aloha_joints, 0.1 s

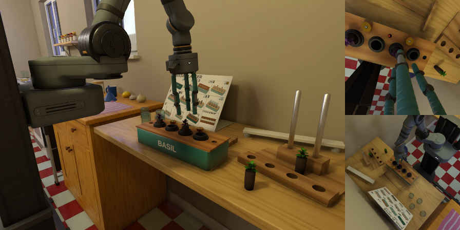R joints 59 -56 18 133 -13 29 -70, 422 -162 180, 6 -4 -100, 90 -43 8, 51. Torso joints 881. Base. Camera -111 -639 370, 66 69 -28, 72 -70 -2
[1.031, -0.972, 0.309, 2.328, -0.224, 0.512, -1.228, 0.40, 0.881, 0.000, 0.000, 0.000]

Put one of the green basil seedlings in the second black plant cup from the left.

[1.094, -0.892, 0.321, 2.268, -0.205, 0.580, -1.328, 0.44, 0.881, 0.000, 0.000, 0.000]
